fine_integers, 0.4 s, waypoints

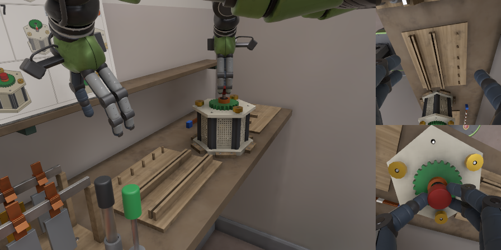R 448 11 177, -3 3 -100, -52 86 4, 22, tips 0 -20 145, 12 19 147, -12 19 146. L 474 402 202, -3 -21 -98, 99 -14 0, 99, tips 0 59 146, 12 -58 147, -12 -57 147. Base. Camera 102 666 351, 55 -75 -36, -81 -58 -3
44818,1066,17659,8369,-30063,-586,2212,0,-2008,14460,1152,1892,14656,-1151,1936,14633,47447,40239,20189,22626,19591,-2428,9916,0,5871,14569,1151,-5762,14656,-1151,-5747,14692,0,0,0

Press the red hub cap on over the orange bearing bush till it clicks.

44887,1000,16403,8291,-29872,-1030,712,0,-1141,14175,1151,1104,14437,-1152,1131,14367,47465,40229,20190,22631,19595,-2408,9966,0,5895,14566,1152,-5797,14651,-1152,-5766,14678,1,7,-1
